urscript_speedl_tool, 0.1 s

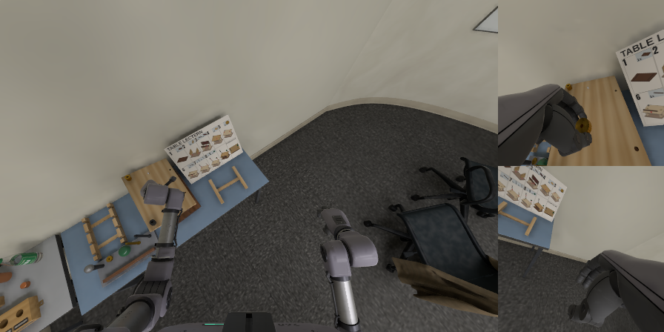R 305 720 54, 12 99 -6, -8 7 99, 40, tips 15 19 124, 23 74 125, 5 74 125, -11 40 66, -27 38 59. L -422 790 205, 0 100 0, 88 0 -48, 21, tips 15 -28 124, 22 -65 125, 5 -64 125, -12 -43 55, -28 -40 50. Base. Head 0 67. Camera 1074, 0 92 39, 100 0 0

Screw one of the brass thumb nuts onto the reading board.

speedl(in_tool([0.000, 0.000, 0.000, 0.00, 0.00, 0.00]), a=5) # right
rq_move(148) # right
set_thumb([0.000, 0.000, 0.000]) # right
set_index([0.000, 0.000, 0.000]) # right
set_middle([0.000, 0.000, 0.000]) # right
set_ring([0.000, 0.000, 0.000]) # right
set_little([0.000, 0.000, 0.000]) # right
speedl(in_tool([-0.043, 0.027, 0.039, 0.23, -0.12, -0.70]), a=5) # left
rq_move(237) # left
set_thumb([0.000, 0.000, 0.000]) # left
set_index([0.000, 0.000, 0.000]) # left
set_middle([0.000, 0.000, 0.000]) # left
set_ring([0.000, 0.000, 0.000]) # left
set_little([0.000, 0.000, 0.000]) # left
set_base([0.000, 0.000, 0.00])
set_head([0.00, 0.00])
